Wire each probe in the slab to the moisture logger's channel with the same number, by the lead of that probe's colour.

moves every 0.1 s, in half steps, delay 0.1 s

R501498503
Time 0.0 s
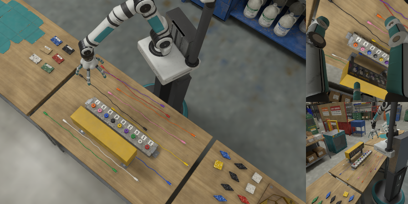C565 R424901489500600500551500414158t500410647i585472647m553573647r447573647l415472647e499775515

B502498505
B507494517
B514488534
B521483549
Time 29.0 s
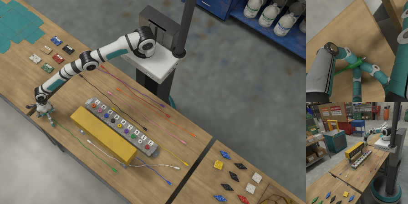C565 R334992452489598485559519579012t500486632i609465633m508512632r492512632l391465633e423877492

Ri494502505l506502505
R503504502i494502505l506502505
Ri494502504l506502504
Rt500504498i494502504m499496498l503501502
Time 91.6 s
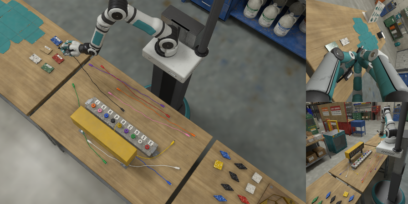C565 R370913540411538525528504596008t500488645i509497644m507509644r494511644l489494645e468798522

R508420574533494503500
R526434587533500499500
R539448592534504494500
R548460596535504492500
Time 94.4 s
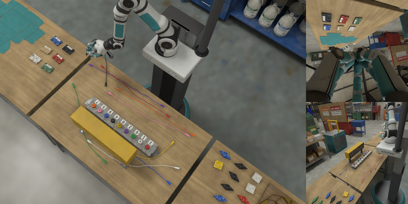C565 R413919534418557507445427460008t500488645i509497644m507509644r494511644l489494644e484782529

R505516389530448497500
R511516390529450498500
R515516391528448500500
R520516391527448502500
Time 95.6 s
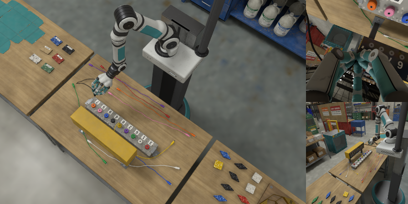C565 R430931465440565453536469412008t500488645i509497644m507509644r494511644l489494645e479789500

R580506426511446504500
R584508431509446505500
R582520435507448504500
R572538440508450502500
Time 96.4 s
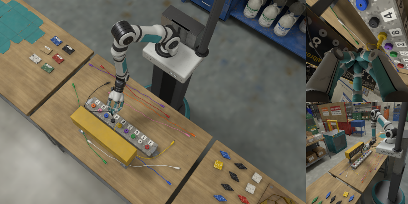C565 R456948439476571434584480449008t500488645i509497644m507509644r494511644l489494645e477800484

hold
hold
hold
hold
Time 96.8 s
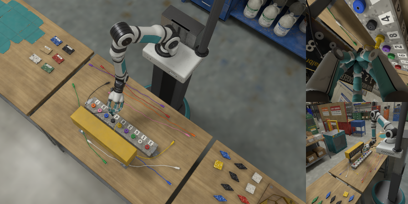C565 R456948440477572434584480449008t500488645i509497644m507509644r494511644l489494645e475802484

R499498502
R499498502
R499498502
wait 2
R499518502
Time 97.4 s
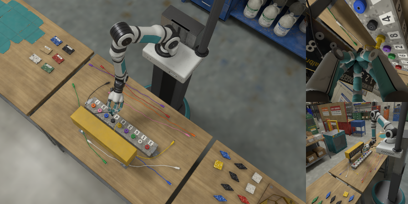C565 R456948440477572434584480449008t500488645i509497644m507509644r494511644l489494645e475802484

R498538499499500497500
R498540499500500496500
R499530502502498497500
R501520503
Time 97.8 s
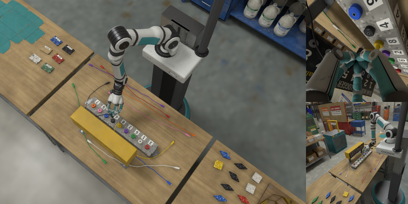C565 R455955439479572434583478449008t500488645i509497644m507509644r494511644l489494645e472808482

R502514501
R502508501
hold
hold
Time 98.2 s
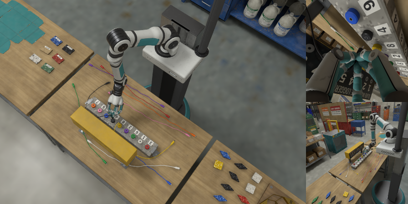C565 R455958439479573435584479450008t500488645i509497644m507509644r494511644l489494645e470811482

hold
hold
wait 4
R503510499495500504500
R503522499492500509500
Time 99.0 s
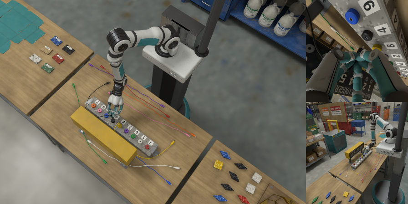C565 R455958439479573435584479450008t500488645i509497644m507509644r494511644l489494645e470811482

R503524499495500509500
R502518501
R501514503
R501512503
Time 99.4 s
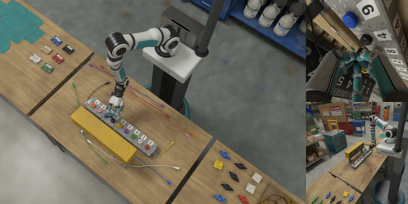C565 R456963439476569432585481450008t500488645i509497644m507509644r494511644l489494645e468818480

R501510503
R502508501
R501506503
R501506503
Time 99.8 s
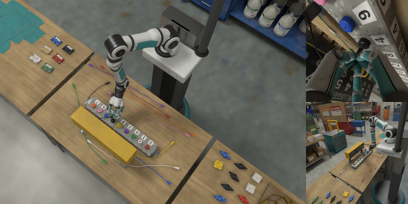C565 R456965439476569432585481450008t500488645i509497644m506509644r494511644l489494645e467820479

hold
Ri495502497
hold
hold
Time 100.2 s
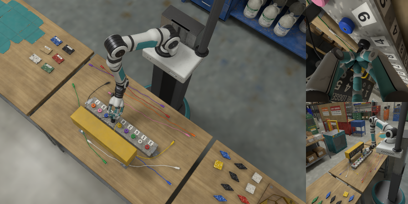C565 R455966439476569432585481450008t500488645i509497644m506509644r494511644l489494645e467821479

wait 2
R504504505
R506508506
R503510506
R502510504
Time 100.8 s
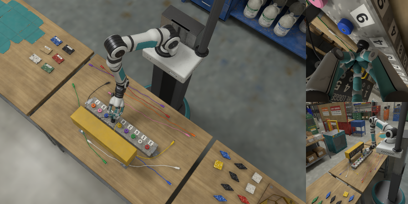C565 R456967439476569432585481450008t500488645i509497643m506509644r494511644l488494645e466822479

R502512504
R503514502t500503499i496502498m498497498r503494497l505504497
R502514504t500502499i498501499m499498499r502496498l504504498
R502512504r503495498
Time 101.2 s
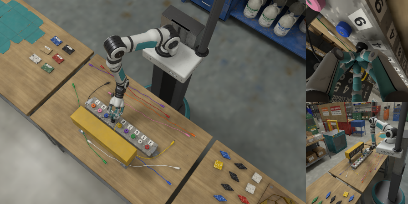C565 R456969440476569432585481450008t500488645i509497644m506509644r492512645l487494645e466824480

R504510505t500502499
R503508506i497501499
R505508507
R505508507
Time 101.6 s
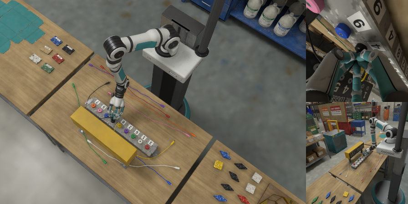C565 R456969440475569431585481451010t500488645i509497644m505509644r490513647l485496646e465825480

R505508507
R505506507l508502496
R505506507
R505506507
Rt500500501i501500500m501499500r505495497l506501497
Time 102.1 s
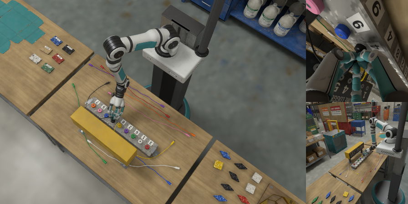C565 R456969441475568431585481451011t500488645i509497644m505510644r488514648l484496647e465825480

Rt500500501i501500500
Rt500501500i499500500l506501497
R504502505t500499499i501500500m502500500r505496497l505500497
R504498505t500495500i505498501m504504501r502500498l501499498
R503492506t500492501i509497502m506507502r500503499l497498500
R503486506t500492501i509497501r498504499l495498500
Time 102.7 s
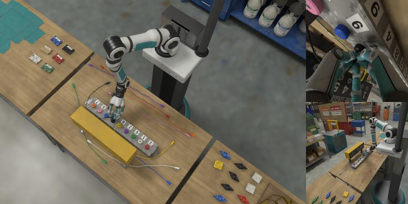C565 R456969441476569432585481450014t500486645i512496645m507511645r489514647l484495646e465824480

R506476513i507498501m504505501
R508464521t500498500l498499500
R512452535
R514444543
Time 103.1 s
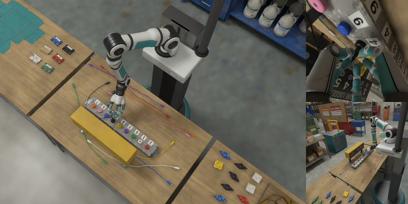C565 R458965444476569432585481450027t500478646i520493646m512517646r487517646l479493646e465820483

R512458535
R507482516
hold
hold
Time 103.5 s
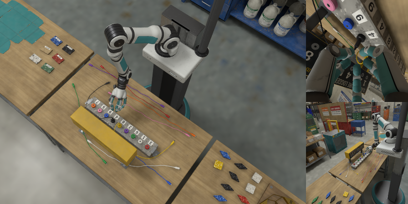C565 R460956450476569432585481450028t500478646i521493647m513518646r487518646l479493646e466812489

hold
hold
R505470512498508499500
R507444520497516494500
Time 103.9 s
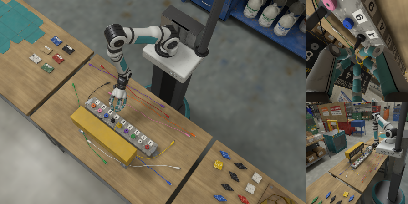C565 R460957450476569432585481450028t500478646i521493647m513518646r487518646l479493646e466812489

R505448524496532484500
R505472524495548474500
R503490523491556467500
R500498523491556467500
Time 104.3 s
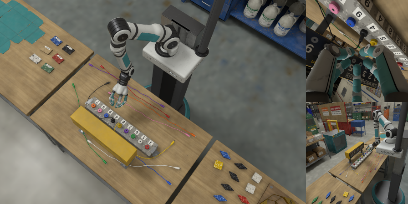C565 R460948454469571437569471434028t500478646i521493647m513518646r487518646l479493646e472802491

R500504523490556469500
R501506522489558471500
R501508522488558472500
R500508521488558472500
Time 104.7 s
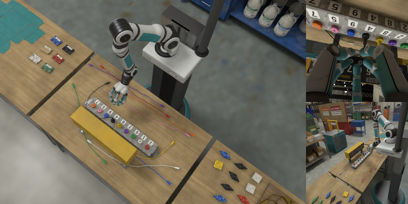C565 R460949459461575446527453416028t500478646i521493647m513518646r487518646l479493646e474801488

R501510519486560473500
R501508519485560475500
R501508519485560478500
R501508519484560479500
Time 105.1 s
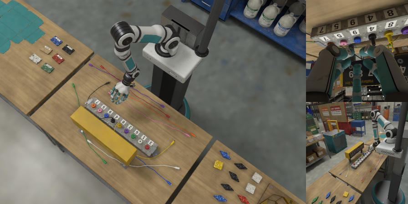C565 R460951463455578457480444420028t500478646i521493647m513518646r487518646l479493646e476801484

R502510517483560481500
R500510516482560483500
R500510516481562484500
R500510516480562486500
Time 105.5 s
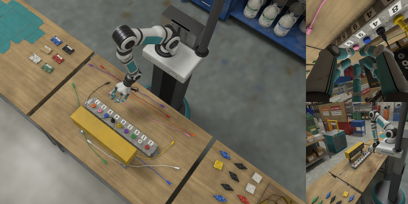C565 R459953467450580468441441445028t500478646i521493647m513518646r487518646l479493646e479802479

R500510516479562488500
R500510516477562491500
R500510516478560494500
R500510516478560494500
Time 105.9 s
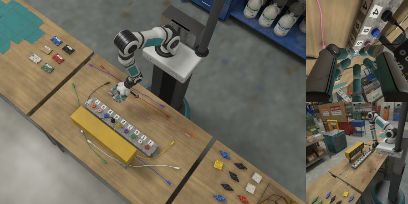C565 R459955470445581480419442487028t500478646i521493647m513518646r487518646l479493646e481804473

R500510516477562496500
R501510514476562497500
R499512513475560499500
R498512515474560501500
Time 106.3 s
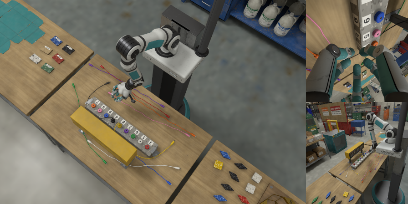C565 R459958474441581492422447533028t500478646i521493647m513518646r487518646l479493646e484807467

R498512515476560502500
R500510516475560504500
R498510515474560505500
R498512515473560507500
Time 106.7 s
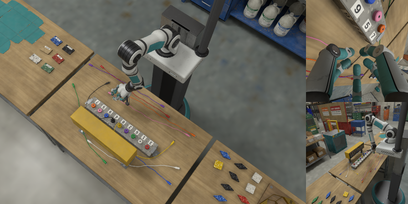C565 R459961477439579504447456572028t500478646i521493647m513518646r487518646l479493646e486811463

R498514515473560510500
R500512516472560512500
R498512515472558512500
R498514515474558513500
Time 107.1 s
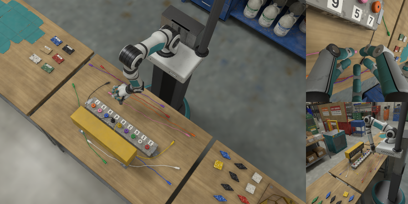C565 R458963480438577515487471595028t500478646i521493647m513518646r487518646l479493646e487815459

R496516514473558514500
R498516515472558516500
R496516514474558517500
R496518514473556519500
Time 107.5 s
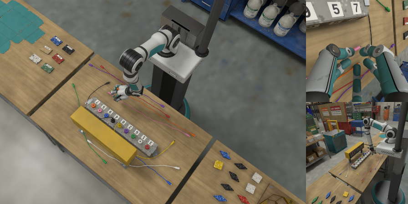C565 R458967483439575526531492595028t500478646i521493647m513518646r487518646l479493646e488819456

R496520511473556519500
R496524511474554520500
R491532511482542515500
R490538513490526508500
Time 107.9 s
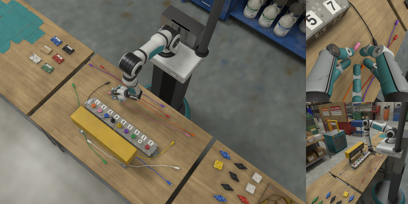C565 R457971485442573537566516573028t500478646i521493647m513518646r487518646l479493646e487825454

R491532511496512502500
R496522507
R498510503
R499502502500500500500
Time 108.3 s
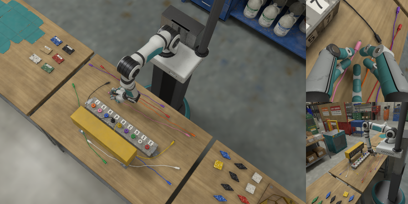C565 R455978487444572541574521564028t500478646i521493647m513518646r487518646l479493646e484832454

hold
hold
R490506513500498500500
R480514523500496500500
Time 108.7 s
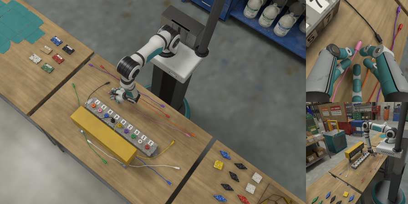C565 R455979487444572541574521564028t500478646i521493647m513518646r487518646l479493646e484832454

R473518526497496501500
R474518524497496501500
R482520519500496500500
R488520512
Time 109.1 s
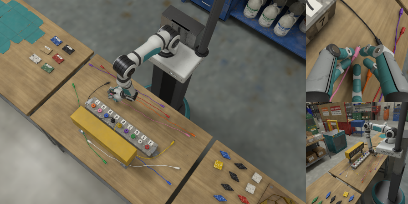C565 R450982491443572539572522566028t500478646i521493647m513518646r487518646l479493646e477836459

R494516506
R498514503
R501508503
R502504501t500501500i498500500m499499500r500500501l500501501
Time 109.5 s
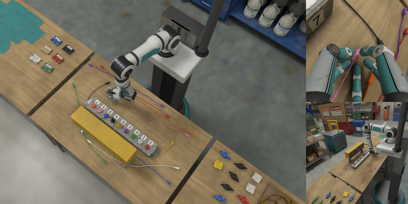C565 R448986493443572539572521566028t500478646i521493647m513518646r488517646l480493646e475840460

R502504501t500505500i495501500m497496500r501497501l503502501
R503504499
R503504499t500505500i495502500m497496500r501497501l503502501
R503504499t500504500i496502500m497496500r501497501l502502501
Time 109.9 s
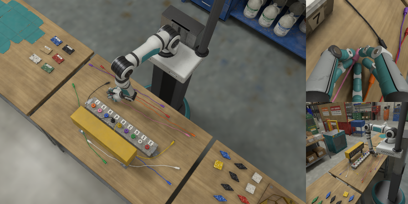C565 R449987493443572539572521566020t500482647i518494647m511515647r491515646l484493646e475841460

R502504501t500503499i496502498m497496498r500497499l503502499
R501504503t500505497i492503495m495494495r502494496l506504496
Rt500505496i492503494m495493494r503493495l507504494
R501502503t500506497i491503496m495493496r504492496l508505495
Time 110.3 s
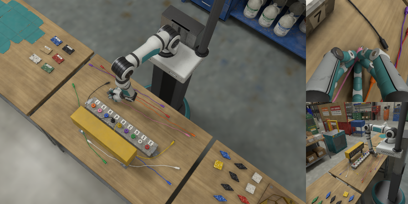C565 R449988492442572539572521567011t500486646i512496645m508511645r494512645l488494645e476842459

Ri494502497
R501498503
R499490502
R499480502t500502499i497501499m498497498r501495498l504504498
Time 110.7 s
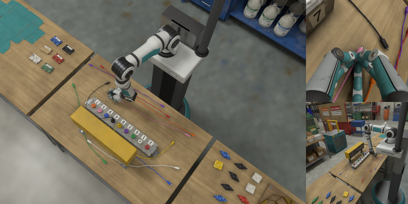C565 R449988492443572539572521567008t500488645i509497644m507509644r495511645l489494645e476842459

R501474503t500504498i495502497m496495497r502493496l506504496
R501472503r503493496l507505496
R501468503r503492496
R501468503
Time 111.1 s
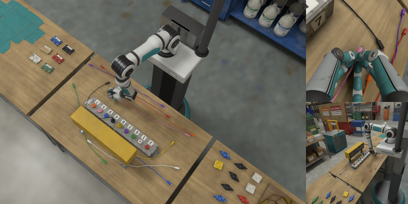C565 R449983492443572539572521567008t500488645i509497644m506509644r494511645l489494645e476837460

R501472503
R499478502
R501488503t500505498
hold
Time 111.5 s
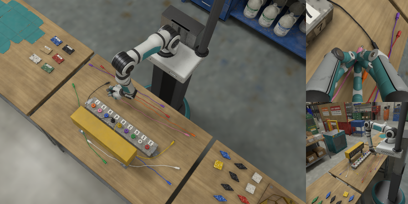C565 R449977493443572539572521567008t500488645i509497644m506509644r494511645l489494645e477831461

Ri494502497l508505496
Rm496494496l508505495
Rr504492495
hold
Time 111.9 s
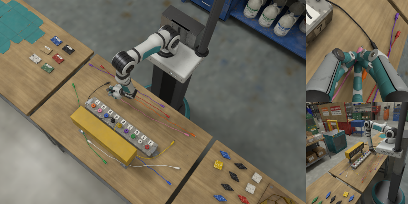C565 R449977493443572539572521567007t500488645i509497644m506509644r494511645l489495645e477831461

hold
hold
R500464500499498502500
R500432500500494500500
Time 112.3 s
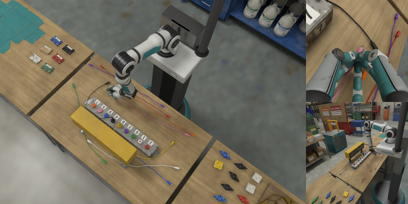C565 R449977493443572539572521567007t500488645i509497644m506509644r495511645l490495645e477831461

R498430499509476493500
R498450496520456486500
R495462493525446482500
R494468490527444481500
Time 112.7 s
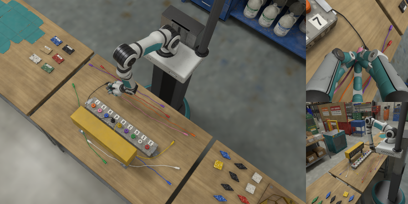C565 R449965492440573533560514579007t500488645i509497644m506509644r495511645l490495645e479818464

R493472489528444484500
R494474487527444486500
R492476486526444487500
R492478486528442488500
